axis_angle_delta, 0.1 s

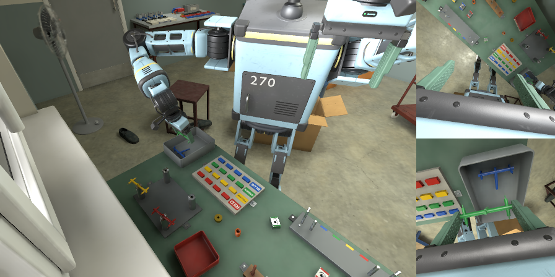R 233 -338 905, -28 17 -94, -49 -87 -1, 91. L 474 98 1338, -1 0 -100, 0 -100 0, 110. Base. Camera 921 -23 1509, -74 -22 -64, -29 96 1

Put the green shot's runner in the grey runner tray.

right position: -2.6 -1.3 -1.9; rotation: 0.37 0.91 -0.17 7.2; gripper: 7.5
left position: 0.0 0.0 0.0
base: 0.0 0.0 0.0
